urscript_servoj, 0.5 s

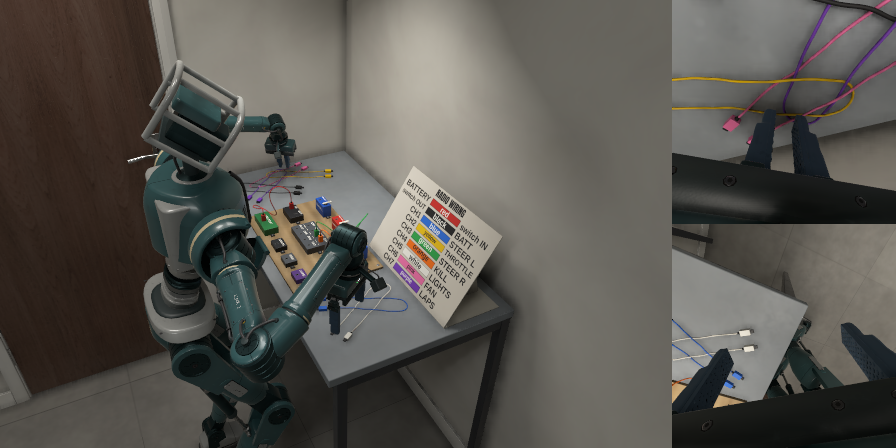R joints 113 102 -90 129 -78 111 -97, 259 -417 205, -1 1 -100, -81 -58 0, 110. L joints 82 76 -92 78 -105 70 -122, 479 581 52, 19 24 -95, -78 63 0, 18. Torso joints 394. Base. Camera -169 -1259 1109, 35 74 -57, 90 -43 -1
servoj([1.9803, 1.7837, -1.5625, 2.2531, -1.3627, 1.9422, -1.6850]) # right
rq_move(0) # right
servoj([1.4287, 1.3232, -1.6130, 1.3661, -1.8313, 1.2144, -2.1358]) # left
rq_move(212) # left
set_torso([0.394])
set_base([0.000, 0.000, 0.0000])

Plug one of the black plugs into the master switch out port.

servoj([1.3615, 1.2910, -1.6323, 1.3181, -1.8312, 1.1276, -2.1273]) # left
set_base([0.000, 0.000, -0.0002])
